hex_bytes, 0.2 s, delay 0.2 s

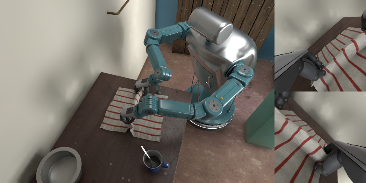R -22 887 681, -6 100 1, -95 -7 30, 16, tips 15 30 124, 21 62 125, 4 59 126. L -85 848 479, -2 100 0, 98 2 -21, 0, tips 16 -39 124, 22 -52 125, 4 -51 124. Camera 903, -4 78 62, 100 5 0

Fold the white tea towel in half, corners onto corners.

7FE817803800800800FEC7FF82A8018007DA8018007D27F6800800800800800800FFF800800800800800800800800800
